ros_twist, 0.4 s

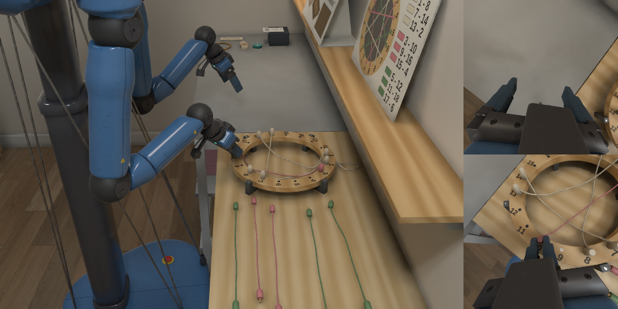R 354 23 833, 49 37 -79, 60 -80 0, 13. L 387 403 904, 42 20 -89, 37 -93 -3, 94. Base. Camera 215 -1175 1578, 9 84 -53, 99 -12 -2

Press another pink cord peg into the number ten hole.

right_twist: {linear: {x: 0.000, y: -0.001, z: -0.014}, angular: {x: 0.00, y: 0.00, z: 0.00}}
right_gripper: {position: 0.000}
left_twist: {linear: {x: 0.000, y: 0.000, z: 0.000}, angular: {x: 0.00, y: 0.00, z: 0.00}}
left_gripper: {position: 0.094}
cmd_vel: {linear: {x: 0.000, y: 0.000}, angular: {z: 0.000}}
